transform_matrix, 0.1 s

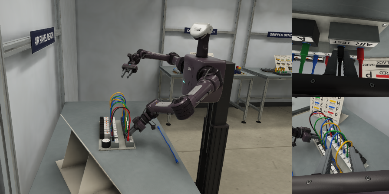R 497 -309 346, 44 76 -47, 87 -50 0, 33. L 517 77 64, 72 0 -69, 1 100 0, 11. Base. Camera 705 1451 742, -20 -93 -30, -98 19 5
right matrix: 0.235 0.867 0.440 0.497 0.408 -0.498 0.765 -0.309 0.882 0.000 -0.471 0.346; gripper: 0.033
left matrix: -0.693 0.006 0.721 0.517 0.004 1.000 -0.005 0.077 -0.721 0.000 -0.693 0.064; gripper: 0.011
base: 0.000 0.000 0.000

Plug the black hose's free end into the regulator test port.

right matrix: 0.235 0.867 0.440 0.497 0.410 -0.498 0.764 -0.309 0.881 0.001 -0.473 0.346
left matrix: -0.702 0.009 0.712 0.517 0.008 1.000 -0.004 0.078 -0.712 0.003 -0.702 0.052; gripper: 0.000
